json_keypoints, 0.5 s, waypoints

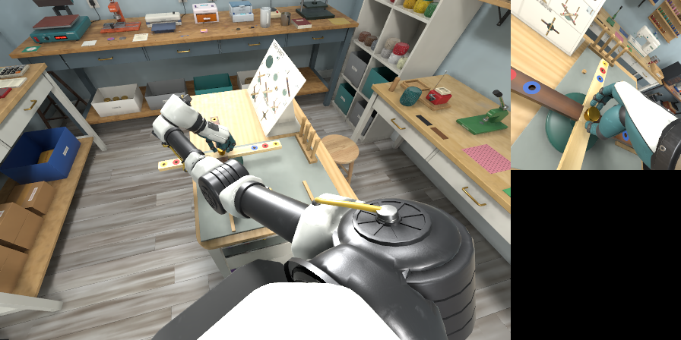R 566 -275 108, 0 1 -100, -44 -90 0, 32, tips 16 23 124, 25 70 125, 6 69 125, -10 42 56, -22 42 51. Base. Head -37 52. Camera 54 -49 668, 49 -37 -79, -60 -80 0
{"arm": {"points": [566.4, -275.3, 227.7, 577.7, -251.4, 107.8, 554.7, -297.6, 107.6], "thumb": [16.4, 23.0, 124.5], "index": [24.6, 69.8, 125.3], "middle": [6.1, 69.5, 124.9], "ring": [-10.0, 42.4, 56.1], "little": [-21.8, 41.5, 51.1]}, "base": [0.0, 0.0, 0.000], "head": [-0.649, 0.900]}

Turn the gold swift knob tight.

{"arm": {"points": [565.4, -274.8, 227.2, 550.7, -249.8, 107.5, 579.4, -297.5, 106.9], "thumb": [15.3, 21.6, 124.5], "index": [23.7, 72.2, 125.3], "middle": [6.1, 71.5, 124.9], "ring": [-9.9, 40.5, 63.9], "little": [-21.8, 39.3, 55.2]}}
